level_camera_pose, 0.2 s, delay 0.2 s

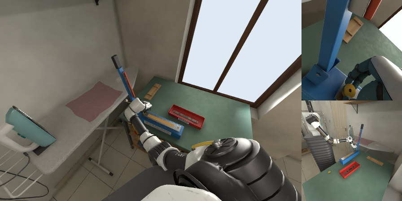R -52 696 539, -1 100 -1, 38 1 92, 19, tips 14 30 124, 24 64 125, 5 64 125, -10 43 56, -22 42 51. Base. Head -33 46. Camera 793, 0 72 69, 100 0 0
R487674385499600499538501592019t500500500i500500500m500500500r500500500l500500500 B500500500 E500500

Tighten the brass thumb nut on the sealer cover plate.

R487674385500600500563500578004t503516496i498491497m501493498l501499501
